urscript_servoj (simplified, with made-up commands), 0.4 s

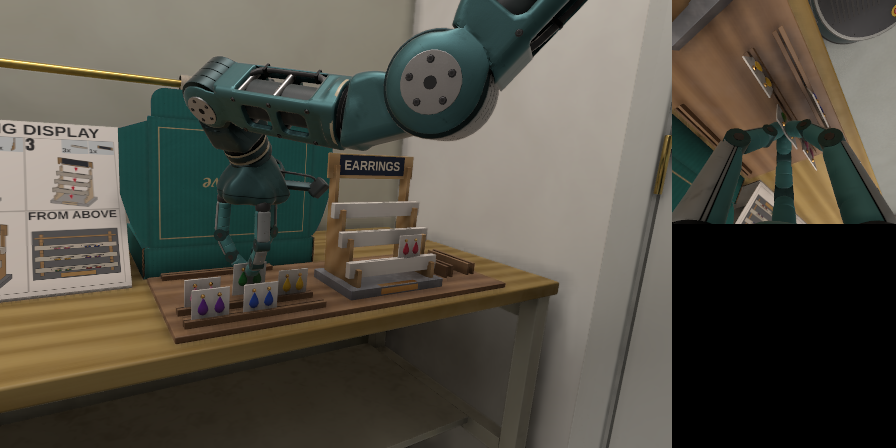R joints -39 31 66 -42 -94 -90, 501 237 73, 6 1 -100, -58 82 -3, 1, tips 0 -8 152, 9 5 153, -7 4 153. Torso joints 748. Base. Camera -99 390 254, 89 -42 -19, -42 -90 6
servoj([-0.6752, 0.5369, 1.1444, -0.7336, -1.6488, -1.5651])
rq_move(252)
set_thumb([0.000, -0.008, 0.152])
set_index([0.009, 0.005, 0.153])
set_middle([-0.007, 0.004, 0.153])
set_torso([0.748])
set_base([0.000, 0.000, 0.0000])

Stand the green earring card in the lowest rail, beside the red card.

servoj([-0.6639, 0.5224, 1.2483, -0.7390, -1.7074, -1.6336])
rq_move(255)
set_thumb([0.000, -0.004, 0.150])
set_index([0.002, 0.001, 0.149])
set_middle([-0.002, 0.002, 0.150])
set_base([0.000, 0.000, 0.0001])
